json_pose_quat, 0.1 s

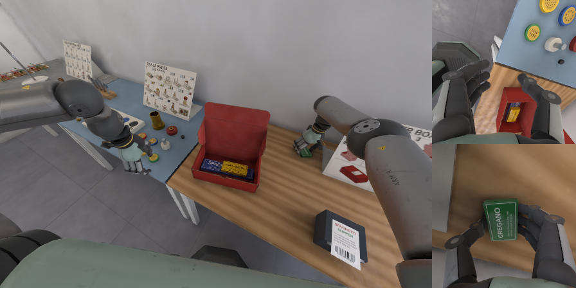R 699 -395 18, 0 -1 -100, -18 98 -1, 50, tips 0 -37 145, 23 31 146, 0 31 147, -23 30 147. L 419 330 162, 18 0 -98, 98 -2 18, 50, tips 0 34 145, 23 -34 147, 0 -33 147, -23 -33 147. Base. Camera 133 12 632, 66 9 -75, 14 -99 0
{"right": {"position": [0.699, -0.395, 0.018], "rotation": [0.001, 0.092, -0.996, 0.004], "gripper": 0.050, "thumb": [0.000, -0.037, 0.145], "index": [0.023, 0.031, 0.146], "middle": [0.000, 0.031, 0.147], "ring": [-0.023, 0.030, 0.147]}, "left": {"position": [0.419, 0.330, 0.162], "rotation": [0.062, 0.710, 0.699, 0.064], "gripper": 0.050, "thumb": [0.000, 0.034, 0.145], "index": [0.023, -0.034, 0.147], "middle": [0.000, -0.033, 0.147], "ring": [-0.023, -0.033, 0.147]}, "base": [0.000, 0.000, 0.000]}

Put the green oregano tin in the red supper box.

{"right": {"position": [0.699, -0.395, 0.020], "gripper": 0.035, "thumb": [0.000, -0.020, 0.142], "index": [0.023, 0.022, 0.145], "middle": [0.000, 0.021, 0.145], "ring": [-0.023, 0.021, 0.145]}, "left": {"rotation": [0.061, 0.710, 0.699, 0.065], "gripper": 0.051, "thumb": [0.000, 0.035, 0.145], "index": [0.023, -0.033, 0.147], "middle": [0.000, -0.034, 0.147]}}
